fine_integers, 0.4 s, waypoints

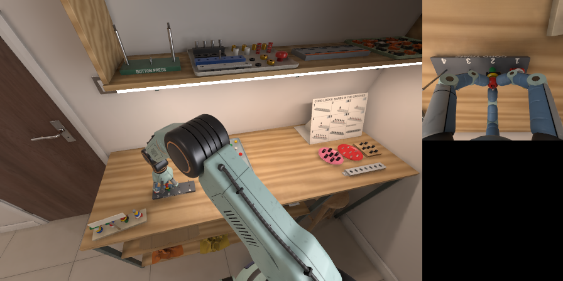R 468 352 61, 0 1 -100, 46 89 0, 15, tips 0 -15 132, 14 7 132, -13 7 132. Base. Camera 48 197 774, 70 -11 -71, -16 -99 0
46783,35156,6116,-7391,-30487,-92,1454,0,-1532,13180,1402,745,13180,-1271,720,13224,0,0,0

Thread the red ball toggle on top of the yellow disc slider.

46781,35168,6113,-7391,-30489,-97,1493,0,-1635,13179,1503,843,13177,-1379,725,13224,-5,-14,0
